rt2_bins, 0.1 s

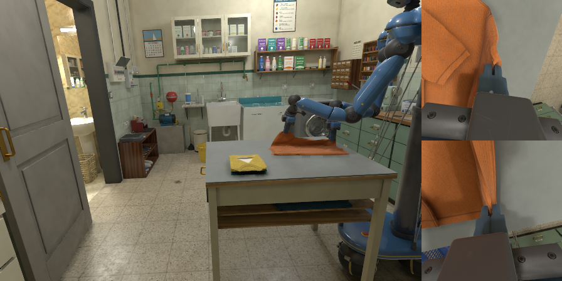R 338 75 870, 3 -4 -100, 48 -88 5, 4. L 602 207 931, 25 -24 -94, 45 -83 33, 2. Base. Camera 249 1704 1298, 52 -81 -27, -85 -52 -5

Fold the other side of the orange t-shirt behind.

0 128 130 128 127 128 128 237 125 134 128 124 126 128 254 128 128 128
